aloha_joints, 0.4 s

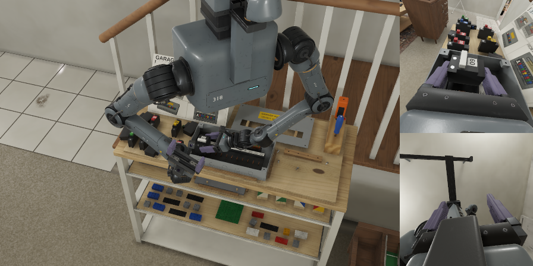R joints -43 23 -21 131 44 72 142, 240 -246 565, 38 0 92, 73 62 -30, 94. L joints 1 32 -100 88 -27 1 159, -182 -10 87, -60 -68 -43, -75 66 0, 76. Torso joints 698. Base. Camera 1128 -541 1625, -65 25 -72, 39 92 -3
[0.009, 0.553, -1.745, 1.541, -0.475, 0.025, 2.781, 0.80, -0.754, 0.397, -0.362, 2.282, 0.766, 1.262, 2.487, 1.00, 0.698, 0.000, 0.000, 0.000]

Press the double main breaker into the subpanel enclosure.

[0.011, 0.548, -1.744, 1.528, -0.481, 0.041, 2.778, 0.70, -0.754, 0.397, -0.361, 2.282, 0.766, 1.262, 2.487, 1.00, 0.698, 0.000, 0.000, 0.000]
